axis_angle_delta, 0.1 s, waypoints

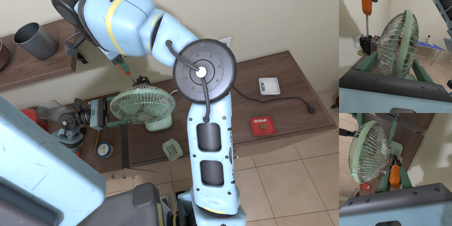R 560 -136 406, 3 -1 -100, 91 42 2, 25. L 475 -63 280, -11 -99 -7, -99 11 -3, 94. Base. Camera 168 -262 786, 42 5 -91, -26 -95 -18

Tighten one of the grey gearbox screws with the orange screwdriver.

right position: 0.2 0.0 -0.2; rotation: -0.03 0.02 1.00 28.1; gripper: 0.0
left position: 0.1 0.0 0.0; rotation: -0.50 0.56 0.66 0.1; gripper: 9.4
base: 0.0 0.0 0.0
